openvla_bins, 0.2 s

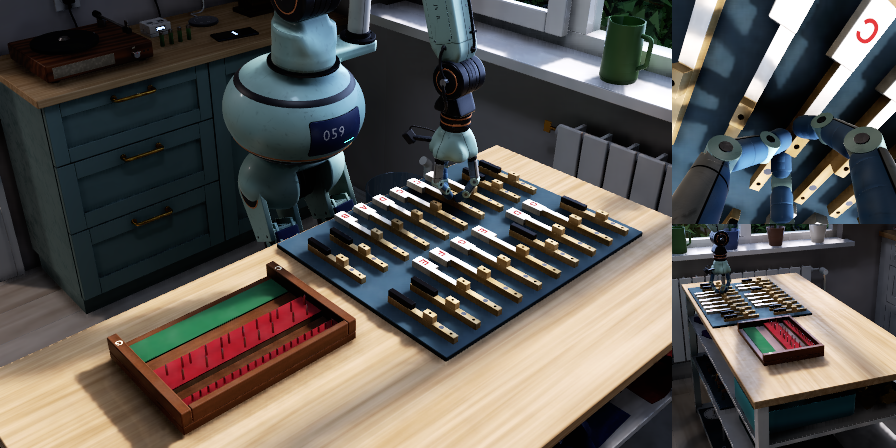R 231 -62 1625, 0 85 52, 75 -35 56, 9, tips 0 -2 143, 17 7 146, -16 6 146. Base. Camera 837, -1 -85 -52

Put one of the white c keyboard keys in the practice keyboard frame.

125 114 115 128 128 128 0 128 128 128 128 128 128 128 128 128 128 128 128
